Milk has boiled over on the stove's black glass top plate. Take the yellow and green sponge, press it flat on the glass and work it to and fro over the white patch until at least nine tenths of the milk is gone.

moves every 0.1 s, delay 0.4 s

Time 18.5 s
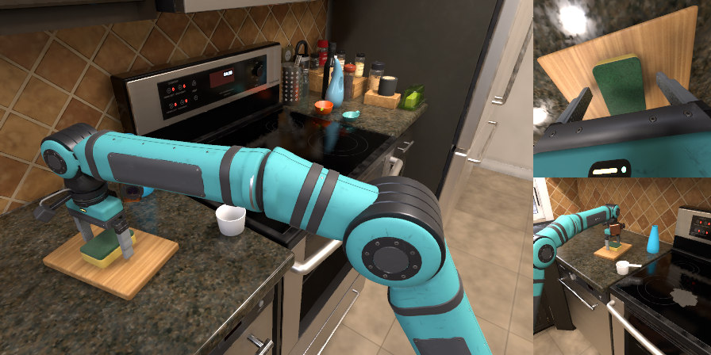C532 R415624387500600500410500544110

hold
hold
hold
hold
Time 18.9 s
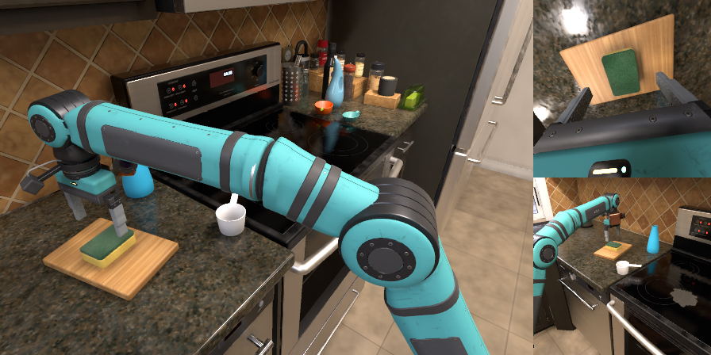C532 R415606387500600501410499544110

hold
hold
hold
hold
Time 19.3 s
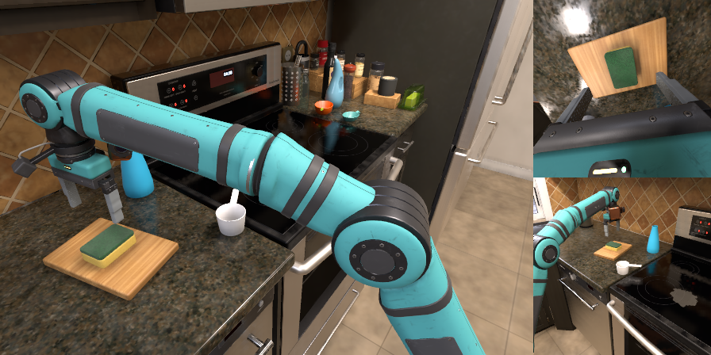C532 R415600387500600500410500544110

hold
hold
hold
hold
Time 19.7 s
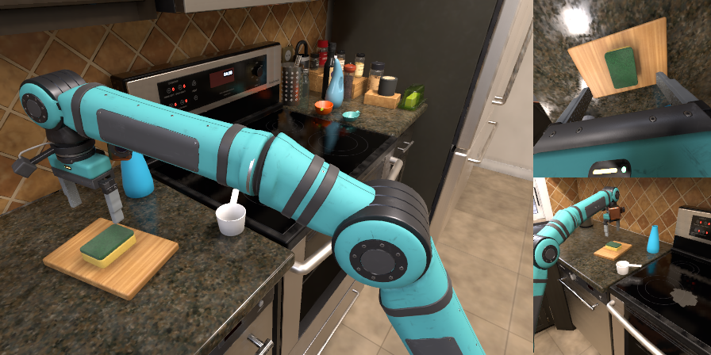C532 R415600387500600500410500544110

hold
hold
hold
hold
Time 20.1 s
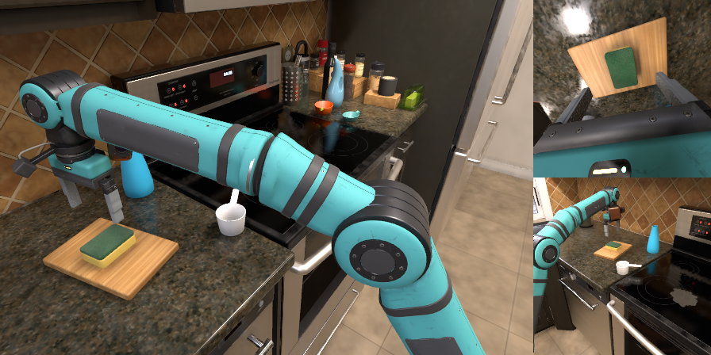C532 R415600387500600500410500544110

hold
hold
hold
hold
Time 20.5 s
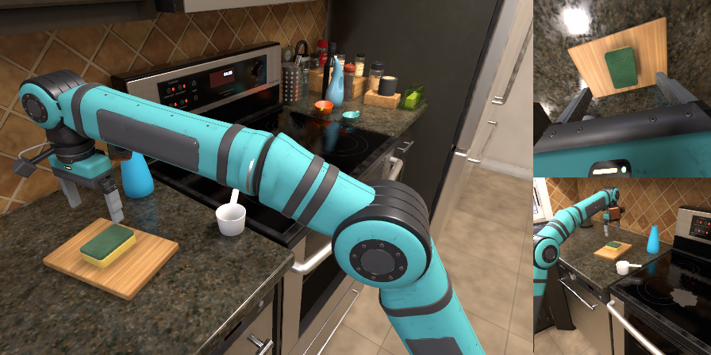C532 R415600387500600500410500544110

done
